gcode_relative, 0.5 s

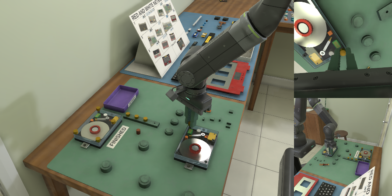R 470 -68 43, 0 0 -100, 89 -45 0, 12. Base. Camera 320 574 616, 35 -73 -59, -91 -42 -2

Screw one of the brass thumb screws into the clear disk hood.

G91 G1 X0.0 Y0.0 Z0.0 A-0.1 B0.0 C-45.6 S27.5
